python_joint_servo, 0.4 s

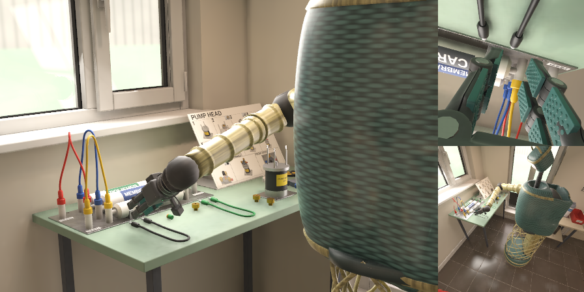R joints 71 43 80 120 11 87 103, 744 -143 848, 79 -21 -57, 25 97 0, 31. Torso joints 690. Base. Camera -200 1024 1316, 49 -85 -19, -87 -50 -2
arm.servo_j([1.233, 0.748, 1.402, 2.086, 0.194, 1.521, 1.800])
arm.gripper.move(0.031)
torso.move(0.690)
base.move(0.000, 0.000, 0.000)

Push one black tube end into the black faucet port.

arm.servo_j([1.221, 0.742, 1.388, 2.026, 0.182, 1.461, 1.796])
